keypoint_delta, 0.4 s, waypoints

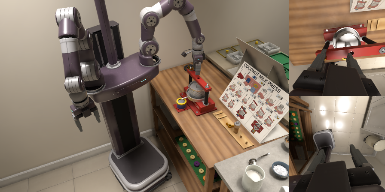R -334 733 741, 0 100 -1, -83 0 -56, 78. L 251 840 1266, -1 100 -1, 2 -1 -100, 65. Base. Camera 1831, -7 63 78, 99 11 0

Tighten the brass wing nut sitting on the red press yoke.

R499501499500499500500499500 L441500499501500503501501494 B500500500
